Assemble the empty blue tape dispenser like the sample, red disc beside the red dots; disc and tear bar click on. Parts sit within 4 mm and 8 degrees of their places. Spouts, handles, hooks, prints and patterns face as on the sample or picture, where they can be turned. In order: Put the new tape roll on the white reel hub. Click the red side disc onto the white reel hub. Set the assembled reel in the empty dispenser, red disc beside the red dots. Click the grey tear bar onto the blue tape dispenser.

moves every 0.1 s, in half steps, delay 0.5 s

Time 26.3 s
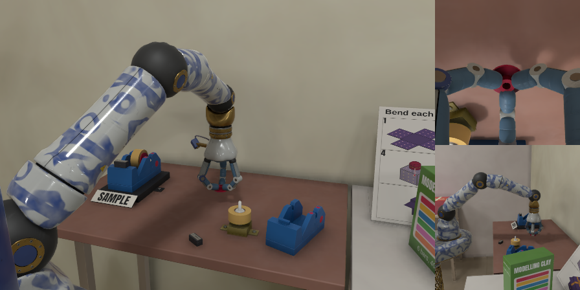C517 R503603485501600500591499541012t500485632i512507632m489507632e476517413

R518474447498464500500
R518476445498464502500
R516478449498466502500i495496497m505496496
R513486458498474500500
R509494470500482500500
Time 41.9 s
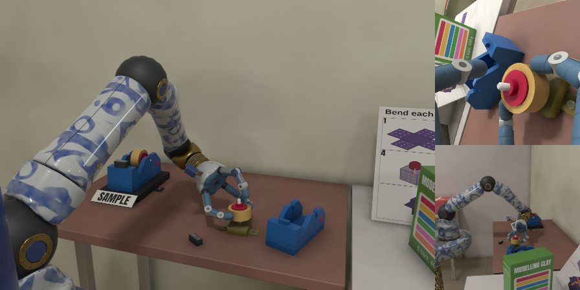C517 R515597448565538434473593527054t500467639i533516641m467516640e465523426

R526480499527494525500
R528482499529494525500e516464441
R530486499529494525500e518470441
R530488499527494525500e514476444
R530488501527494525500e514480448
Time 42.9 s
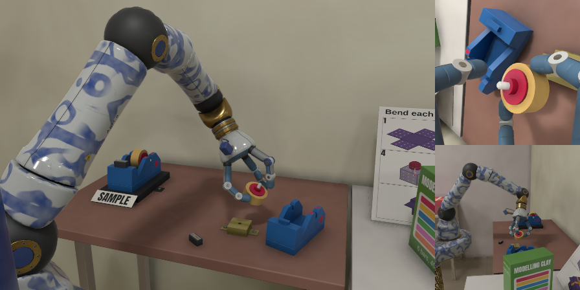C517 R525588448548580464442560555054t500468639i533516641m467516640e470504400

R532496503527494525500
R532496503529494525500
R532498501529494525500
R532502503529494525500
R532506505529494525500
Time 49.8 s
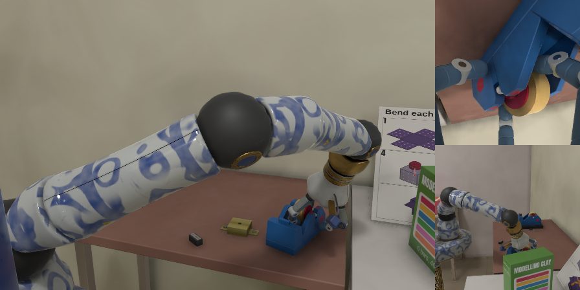C517 R554603444479587545424457548054t500468639i532516640m467516640e506531365

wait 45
R500504500504500504500
R498506500508502508500
R498504500506502506500
hold
hold
hold
hold
hold
hold
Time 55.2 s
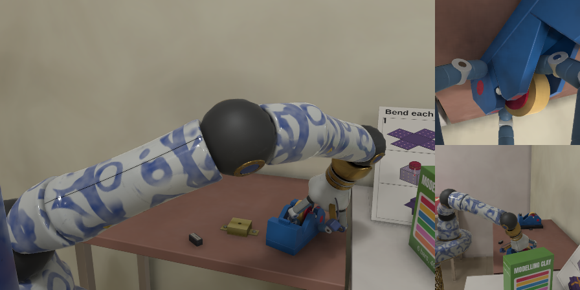C517 R554604445476584548426452547054t500468639i532516640m467516640e507533364

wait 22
Rt500497503i497501501m504500501
Rt500492506i502504504m499504504
Rt500490507i506506506m495506506
Ri506505505m495506505
Rt500496502m496504504
Rt500498501m498501501
Rt500498500
R500496500m500499500
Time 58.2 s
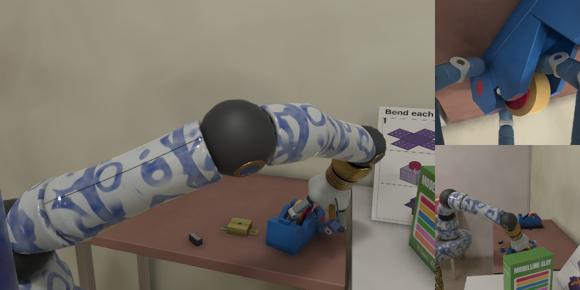C517 R554604445476584548426452547060t500463643i534518643m466518643e507533364

R496476496
R492454492
R488438488
R486434488t500504497i497499498m503499498
R480448489496496498500t500508492i493496491m508496491
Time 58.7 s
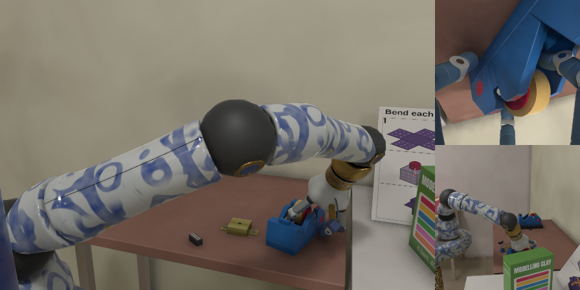C517 R553604445476584548426452547073t500456646i539522647m461523647e507533364

R468468493494490496500t500511488i489494486m511494486
R446484494490482492500t500511489i490494488m509494488
R424494493488476488500t500509493i491495493m509495493
R412502495487472484500i491495498m509495498
R408508495485470483500i495497500m505497500
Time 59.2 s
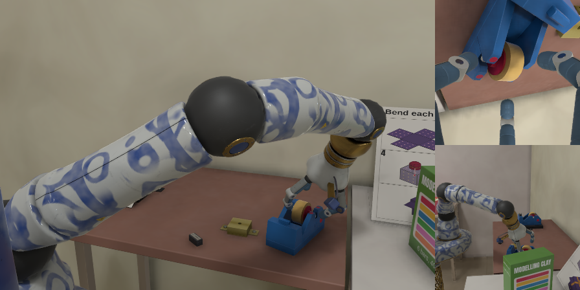C517 R551590442477585548426453547070t500458645i537522646m463521646e503526361

R408512495484472485500t500503500i496497500m505497500
R408514495484472485500t500505500
R410516495485470483500t500499500i496498499m504498499e454462512
R410520497485470483500t500500498i494497497m506497497e455466517
R410526497484472485500t500500501i500501500m501500500e455470523
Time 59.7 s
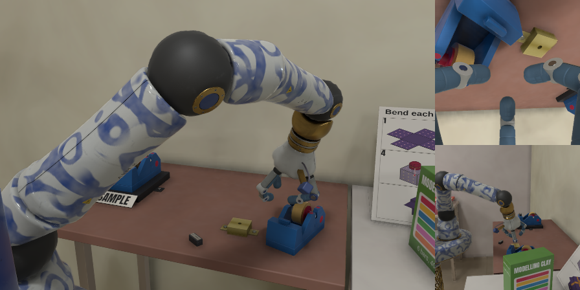C517 R532588440479592534412467535037t500472633i522513633m478513633e493513360

R412530499484472485500t500504499i499499499m502499499e459474529
R418538499485472483500t500502501i503501501m497502501e465480533
R428544500486474486500t500503500
R450544500488478490500i501501501
R474538501492484492500
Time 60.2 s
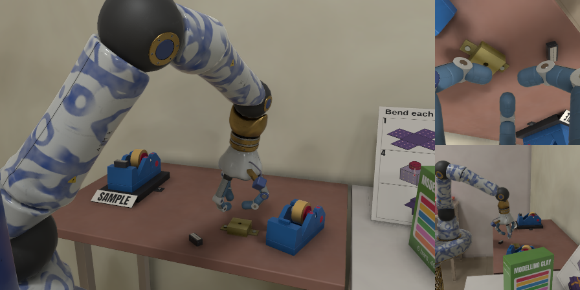C517 R507593439487598516402485513027t500474632i517510631m484510631e480501363

R490520502
R496506500
R500500498500500500500
hold
hold
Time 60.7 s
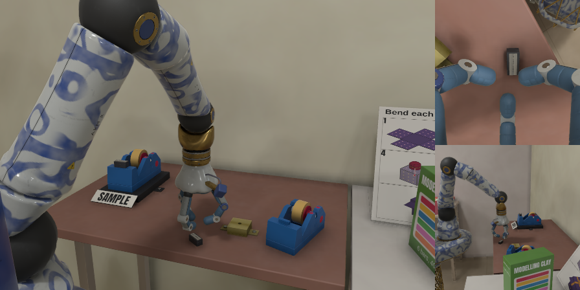C517 R489604438498600502400498492028t500478632i519511632m482511632e472496372

hold
R498498498
R498500496
R498516496500502500500
R498534498
R498534500
R500526500
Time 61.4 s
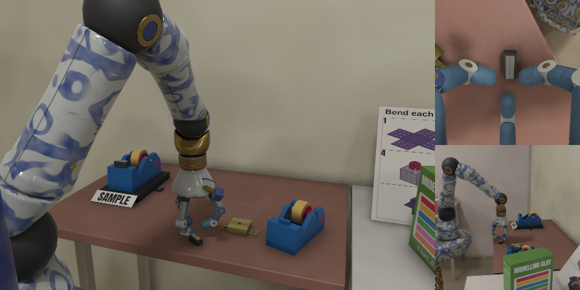C517 R488607438500600500401500488028t500478632i519511632m481511632e472497373

R500514498
hold
hold
Rt500503500i498499500m502499500
Rt500505500i496498500m504497500
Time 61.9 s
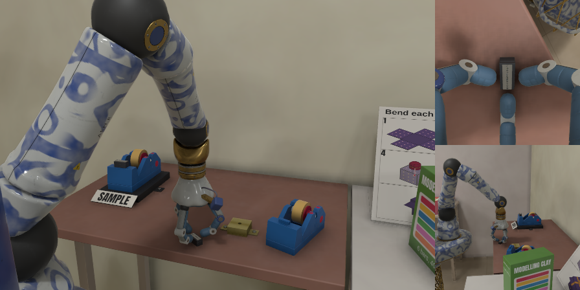C517 R487612437500600500401500489028t500478632i519511632m481511632e474498375

hold
Rt500504500i496497500m504497500
Rt500503500i496497500m504498500
Rt500501500i498499500m504498500
Rt500500499i498499498m502499498
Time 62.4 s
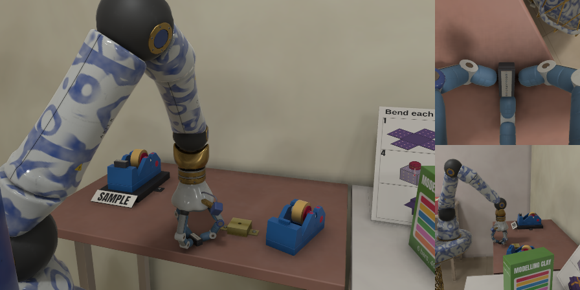C517 R487614437500600500401500489026t500480632i518511632m482511632e475499376

Rt500502497i495497496m504498496
Rt500504497i494496495m504497496
hold
Rt500505497i494495496
hold
Rm504498499
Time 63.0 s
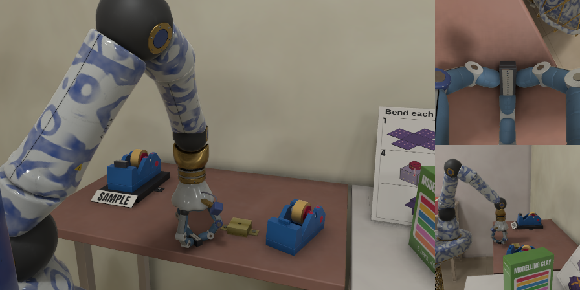C517 R487614437500600500401500489017t500483633i514509633m487508633e475499376

R500498500i494494496
R504484500t500506497
R512470500500496500500
R534460497500492500500
R558454494500490500500
R576454495500488500500t500503498i496494496m501500500
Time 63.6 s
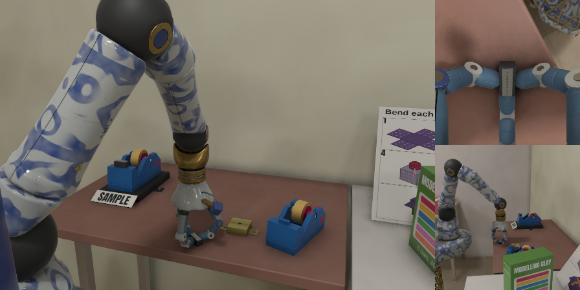C517 R487614437500600500401500489016t500483632i514509632m487507631e475499376

R584456493498486500500t500504498i495494496
R588458493498484500500i495493495m501499499
R590462493500484500500t500505497i494493494m502499498e537524483
R590466493500486498500e538528487
R586470493500488498500m502499499
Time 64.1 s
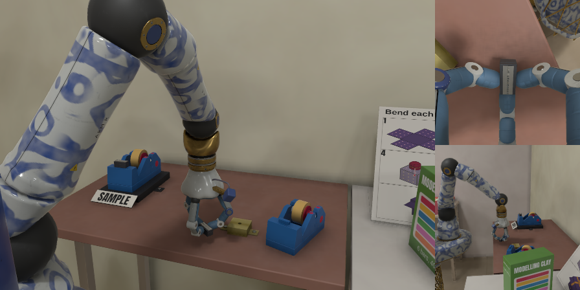C517 R493607437500600500401500485014t500484632i514509633m489506631e474498372

R568482494500490498500
R548492496500492498500
R524498497
R506500500t500504498i496494496m498501502
hold
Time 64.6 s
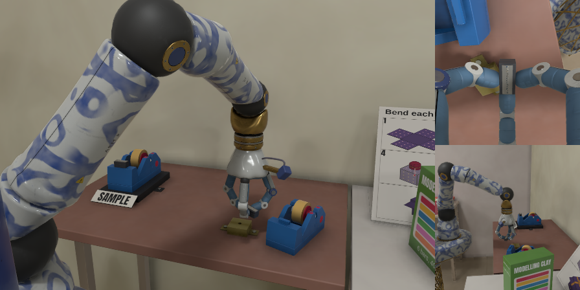C517 R517595435499600500404499471014t500483632i514508632m489506631e483503367

Rt500504497
R502500498i496495496m503499497
R512506496502500502500t500503498i497497498m502499498
R520512495506500506500
R522516493506500506500i497496497m499500500
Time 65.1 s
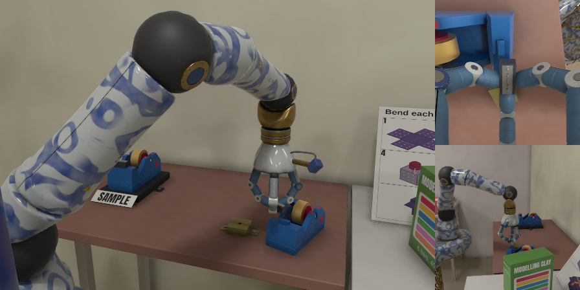C517 R531591433500600500406500465015t500483632i514509632m489506631e488507367

R518518493506500504500i496495497m501500500
R508516496t500504498i495495496
R502514500
R498510502m501499499
R496506504
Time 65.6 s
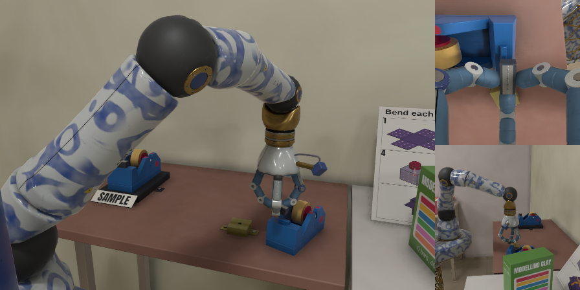C517 R532592433499600501407499464015t500483632i514509632m489507631e490509366

R496504504494500492500
R496506504487500484500
R498506502485500481500
R498506502486500486500i495494495m502499499
R500504500492500492500t500505497i494493495
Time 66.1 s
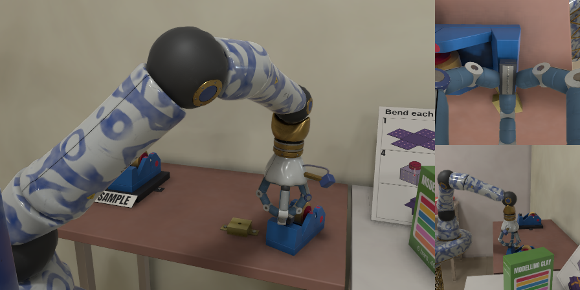C517 R535597432496600505407498465015t500483632i514509632m488507631e492512365

R500500500498500496500t500504497i496494496m501500500
hold
R500500500
Rt500503498i497496497
Rt500501499i499499499m500499500
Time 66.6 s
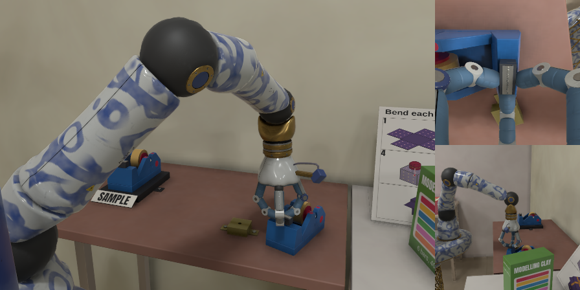C517 R535599432507600496407505464015t500483632i514509632m488506631e489509371

Rt500499500i501500500m499500500
Rt500498500i501501500m499501500
Rt500498500i502501500m498502500
Rt500497500i503502500m497502500
Rt500498500i502501500m496502500
